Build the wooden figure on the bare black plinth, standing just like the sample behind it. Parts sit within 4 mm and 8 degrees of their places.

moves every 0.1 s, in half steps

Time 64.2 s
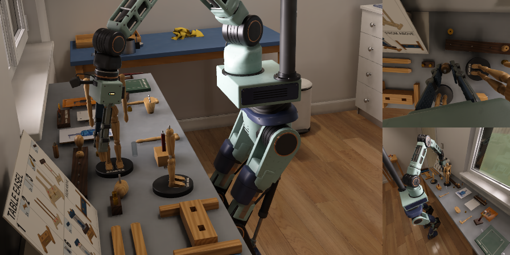C522 R432640578483598490446499584026e493526642

R584476503500442496500
R585480502498440497500
R587486501496440498500
R587490501495440499500
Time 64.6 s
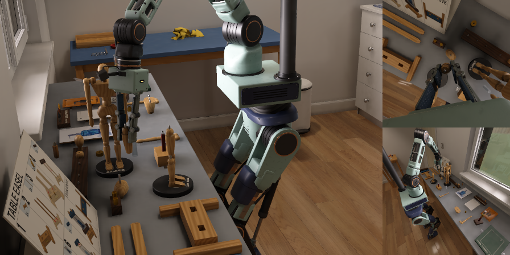C522 R451636578491598483414501552026e497518651

R589498500495442499500
R588504503494446501500
R581510502494456501500
R570512504496466500500
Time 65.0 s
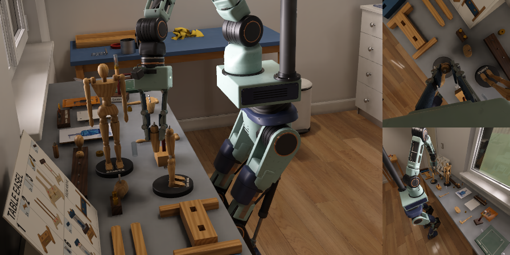C522 R470637579498597476401501514026e500514658

R549510503497478499500
R531508505497488499500
R514504503500496500500
R504500500
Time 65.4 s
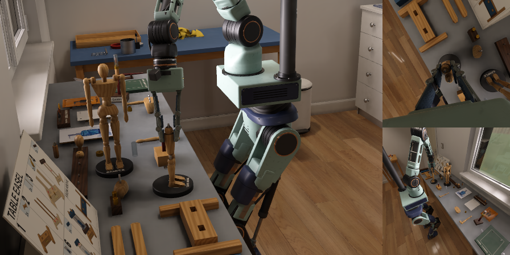C522 R478638579501597474400501503026e501513659

hold
hold
hold
R500504500
R500510500
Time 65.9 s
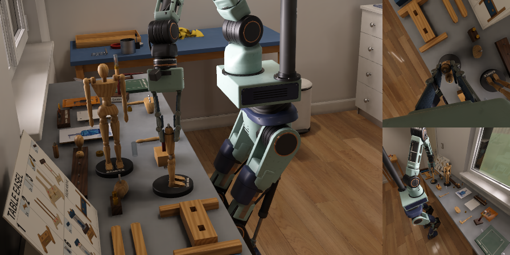C522 R478638579501597475400501503026e501513659

R500512500
R500510500
R500510500
R498512501
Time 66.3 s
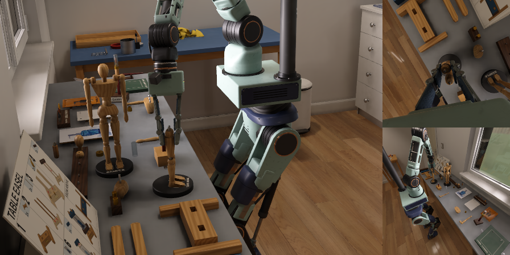C522 R478641579501597475400501503026e500514658

R498512501499500498500
R500508500
R500504500
hold
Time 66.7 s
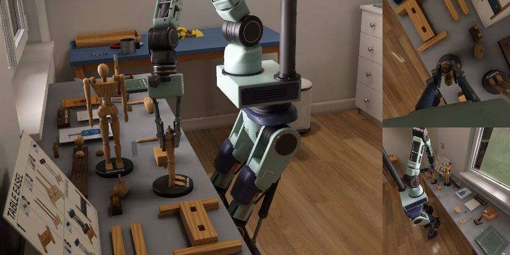C522 R478643579501597474400502503026e498515657

hold
R500500500500500500518
hold
hold
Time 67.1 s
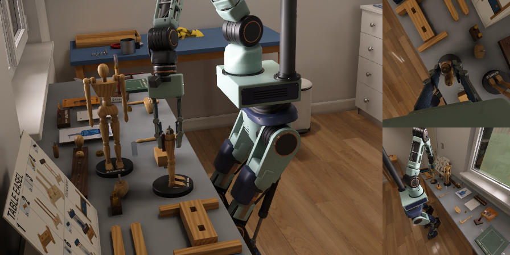C522 R478643579501597474400502503038e498515657

hold
hold
hold
R499490503
R500478504
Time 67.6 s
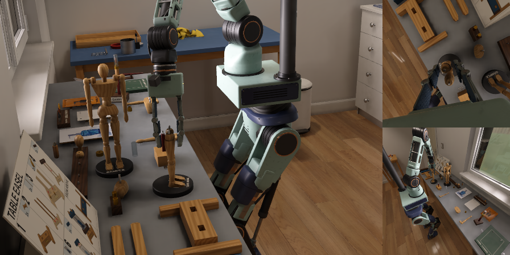C522 R478641579501597474400502503044e499514658

R500456507
R500440507
R498430508
R494430509
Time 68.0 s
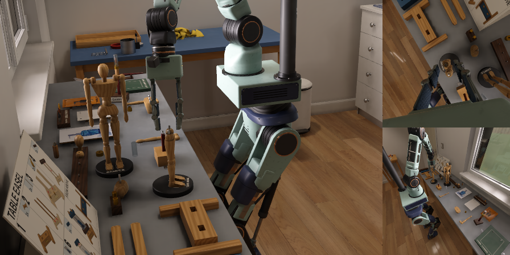C522 R477628581501597474400502503044e504509664

R468438505
R442454500500500500509
R420488492
R411520484502500499500
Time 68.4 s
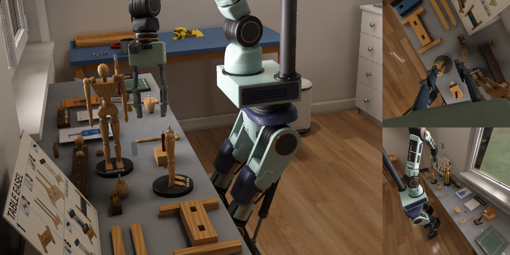C522 R467620581501597474400502503053e502510666

R415554479509502499500
R425580477516506500500
R438598479522510501500
R447606483527512502500
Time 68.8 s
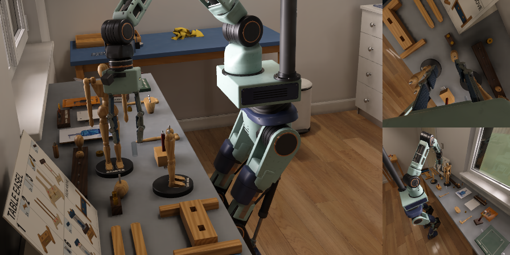C522 R448639576502599488400503508053e487524653

R459598490525510503500
R466584495518508503500
R474560499509506504500
R485534502504502502500
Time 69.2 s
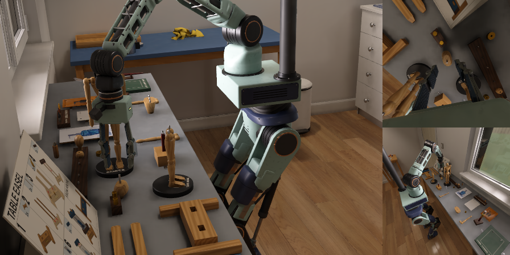C522 R441655575500600500401500514053e481539639

R496514500
hold
hold
hold
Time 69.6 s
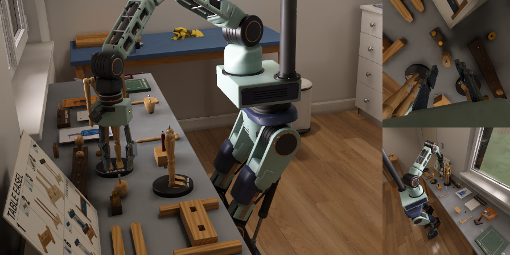C522 R441656575500600500401500513053e481541639

R500522500
R500546500
R499556498
R500554500
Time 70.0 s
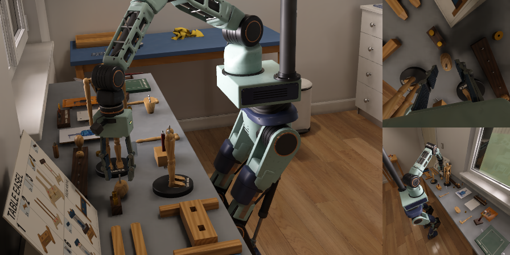C522 R441666575500600501401500513053e479545637

R500552500
R500550500
R500538500
R500522500
